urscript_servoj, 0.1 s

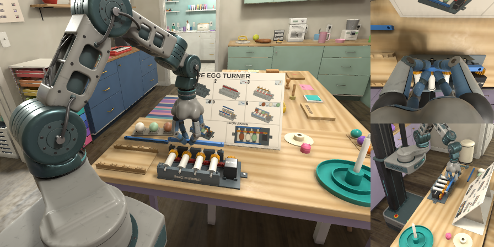R joints -55 82 30 99 0 51 105, 517 -49 86, 0 0 -100, -67 -74 0, 17, tips 0 -18 156, 18 0 156, 0 18 156, -18 0 157. Torso joints 581. Base. Camera -148 -249 493, 85 27 -44, 28 -96 -4
servoj([-0.9680, 1.4392, 0.5296, 1.7250, 0.0031, 0.8900, 1.8324])
rq_move(228)
set_thumb([0.000, -0.018, 0.156])
set_index([0.018, 0.000, 0.156])
set_middle([0.000, 0.018, 0.156])
set_ring([-0.018, 0.000, 0.157])
set_torso([0.581])
set_base([0.000, 0.000, 0.0000])

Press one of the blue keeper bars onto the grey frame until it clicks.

servoj([-0.9687, 1.4368, 0.5384, 1.7277, 0.0060, 0.8754, 1.8337])
rq_move(251)
set_thumb([0.000, -0.005, 0.149])
set_index([-0.004, 0.000, 0.144])
set_middle([0.000, -0.004, 0.144])
set_ring([0.005, 0.000, 0.144])
set_base([0.000, 0.000, -0.0002])
